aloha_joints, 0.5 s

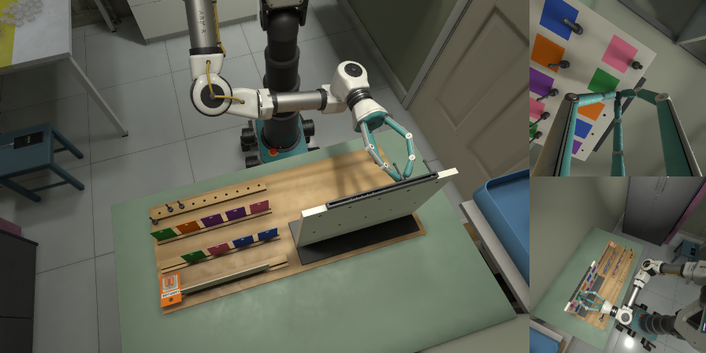R joints 47 9 -101 95 -46 -86 100, 579 167 254, 99 14 0, 0 0 100, 10, tips 0 -10 199, 11 6 199, -9 5 199. Torso joints 456. Base. Camera 851 -149 889, -44 3 -90, 13 99 -4
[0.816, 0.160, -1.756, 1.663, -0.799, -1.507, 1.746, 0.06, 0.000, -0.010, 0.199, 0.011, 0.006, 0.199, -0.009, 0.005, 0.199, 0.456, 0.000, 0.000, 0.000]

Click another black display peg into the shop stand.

[0.821, 0.157, -1.750, 1.649, -0.793, -1.493, 1.751, 0.00, 0.000, 0.000, 0.196, -0.002, -0.001, 0.194, 0.004, -0.003, 0.194, 0.456, 0.000, 0.000, 0.000]
